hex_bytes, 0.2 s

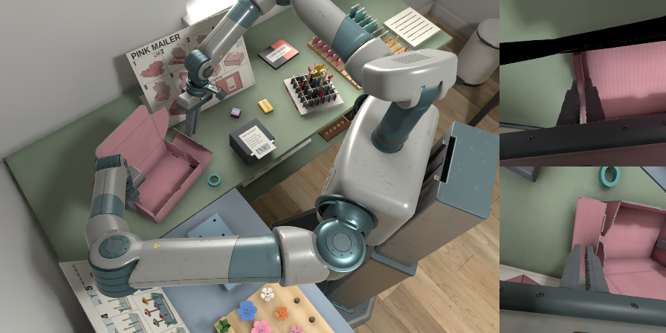R -170 1086 719, -19 95 -27, -54 -33 -78, 9. L -338 1156 472, 0 100 1, 56 -1 83, 9. Base. Camera 1185, 3 88 47, 100 -3 0

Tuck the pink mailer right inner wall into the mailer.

8028E384A8137FC7FFB217FF7FB801800800800FFF800800800
